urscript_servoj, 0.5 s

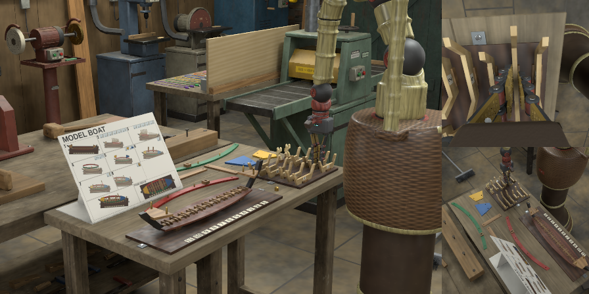R joints 21 29 44 102 1 5 67, 422 -147 30, 0 0 -100, -100 -1 0, 8. Torso joints 413. Camera -837 1945 828, 62 -73 -29, -77 -64 0
servoj([0.3633, 0.5004, 0.7710, 1.7742, 0.0231, 0.0929, 1.1747])
rq_move(240)
set_torso([0.413])

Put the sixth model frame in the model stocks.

servoj([0.3469, 0.4159, 0.7490, 1.8345, 0.0137, 0.1387, 1.1832])
rq_move(255)
